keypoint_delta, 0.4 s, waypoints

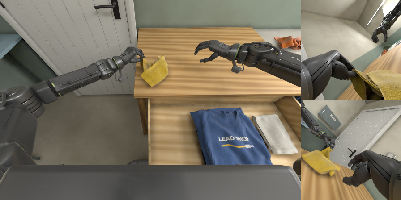R 227 345 460, -50 79 35, -65 -62 45, 32, tips 12 17 105, 18 61 105, 4 61 105, -10 62 102, -23 63 92. L -39 381 498, 68 56 48, -44 83 -34, 0, tips 12 -32 105, 17 -43 106, 4 -41 106, -11 -38 102, -23 -40 92. Base. Head 0 57. Camera 636, 0 84 54, 100 0 0

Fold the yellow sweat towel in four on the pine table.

R499500500504503498498497502t500500500i500501501m500501500r500499500l500500500 L502492499497504500498504499t501484495i500510496m500504498r500500500l500499500 B500500500
